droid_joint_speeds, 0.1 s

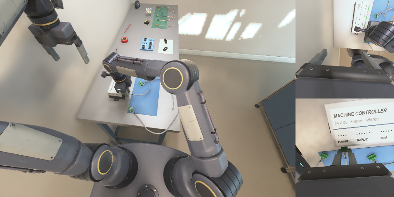R joints -40 69 17 59 -34 80 -26, 438 182 893, 0 -15 -99, 100 -1 1, 20. L joints 2 1 1 77 -20 101 -5, 375 346 1173, 0 0 -100, 0 -100 0, 110. Torso joints 471. Camera 42 10 1472, 54 7 -84, 13 -99 0

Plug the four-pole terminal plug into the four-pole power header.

[-0.01, 0.01, 0.00, -0.01, 0.00, 0.01, 0.00, 1.00, 0.01, 0.00, -0.01, 0.00, 0.00, 0.00, -0.01, 0.00, 0.000]
